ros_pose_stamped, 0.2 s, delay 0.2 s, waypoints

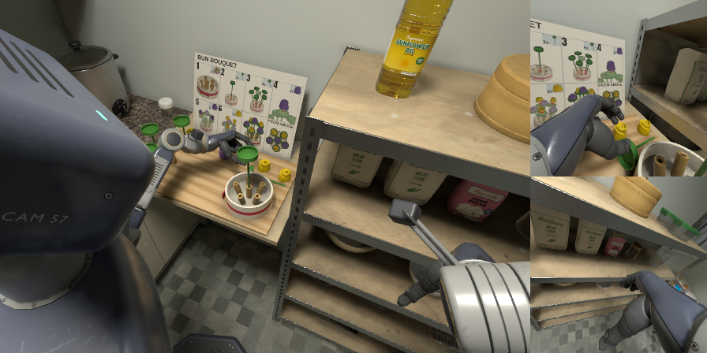R 421 -241 285, 9 14 -99, 98 -18 7, 96, tips 15 -12 123, 21 106 124, 4 106 125, -13 107 122, -28 104 102. L 503 328 100, 43 -65 -63, -90 -32 -28, 35, tips 16 -20 125, 24 -71 126, 6 -71 126, -10 -40 66, -21 -39 59. Base. Camera 97 -196 699, 47 50 -72, 75 -66 3
right_pose: {position: {x: 0.4213, y: -0.2412, z: 0.2851}, orientation: {x: -0.763, y: -0.640, z: -0.082, w: 0.026}}
right_gripper: {position: 0.0960}
right_thumb: {thumb_x: 0.0150, thumb_y: -0.0121, thumb_z: 0.1231}
right_index: {index_x: 0.0211, index_y: 0.1056, index_z: 0.1242}
right_middle: {middle_x: 0.0040, middle_y: 0.1063, middle_z: 0.1253}
right_ring: {ring_x: -0.0125, ring_y: 0.1067, ring_z: 0.1216}
right_little: {little_x: -0.0281, little_y: 0.1044, little_z: 0.1022}
left_pose: {position: {x: 0.5027, y: 0.3278, z: 0.1003}, orientation: {x: 0.703, y: -0.566, z: 0.409, w: 0.133}}
left_gripper: {position: 0.0354}
left_thumb: {thumb_x: 0.0155, thumb_y: -0.0205, thumb_z: 0.1246}
left_index: {index_x: 0.0238, index_y: -0.0710, index_z: 0.1256}
left_middle: {middle_x: 0.0062, middle_y: -0.0708, middle_z: 0.1255}
left_ring: {ring_x: -0.0098, ring_y: -0.0402, ring_z: 0.0661}
left_little: {little_x: -0.0214, little_y: -0.0389, little_z: 0.0593}
base: {forward: 0.0000, left: 0.0000, turn_left: 0.000}

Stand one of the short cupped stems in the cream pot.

right_pose: {position: {x: 0.4214, y: -0.2407, z: 0.2852}, orientation: {x: -0.764, y: -0.639, z: -0.082, w: 0.025}}
right_thumb: {thumb_x: 0.0149, thumb_y: -0.0120, thumb_z: 0.1231}
left_pose: {position: {x: 0.5035, y: 0.3208, z: 0.1038}, orientation: {x: 0.656, y: -0.667, z: 0.332, w: 0.120}}
left_gripper: {position: 0.0270}
left_thumb: {thumb_x: 0.0155, thumb_y: -0.0242, thumb_z: 0.1245}
left_index: {index_x: 0.0237, index_y: -0.0676, index_z: 0.1251}
left_middle: {middle_x: 0.0061, middle_y: -0.0678, middle_z: 0.1250}
left_ring: {ring_x: -0.0100, ring_y: -0.0400, ring_z: 0.0664}
left_little: {little_x: -0.0208, little_y: -0.0388, little_z: 0.0592}
base: {forward: -0.0003, left: 0.0001, turn_left: 0.000}
